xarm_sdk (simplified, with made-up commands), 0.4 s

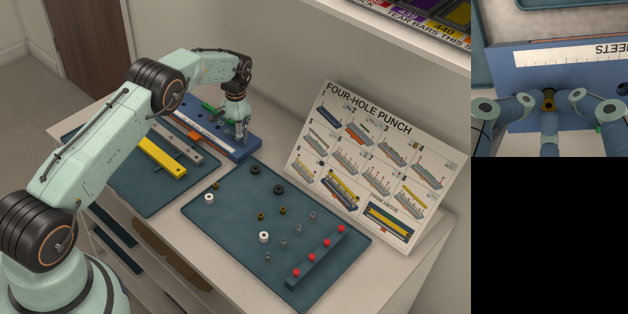R 661 143 54, 1 -2 -100, 56 83 -2, 10, tips 0 -14 146, 11 7 146, -10 6 145. Base. Camera -127 -638 1125, 49 49 -73, 70 -71 0
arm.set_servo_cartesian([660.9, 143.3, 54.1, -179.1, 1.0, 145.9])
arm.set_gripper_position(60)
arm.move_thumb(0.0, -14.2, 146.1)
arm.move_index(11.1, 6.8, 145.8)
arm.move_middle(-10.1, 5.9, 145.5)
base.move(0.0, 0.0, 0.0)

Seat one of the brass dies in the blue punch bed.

arm.set_servo_cartesian([660.3, 144.0, 48.6, -179.1, 1.0, 145.9])
arm.set_gripper_position(0)
arm.move_thumb(-1.0, -4.2, 141.2)
arm.move_index(2.0, -2.2, 139.9)
arm.move_middle(-3.8, 1.7, 142.1)
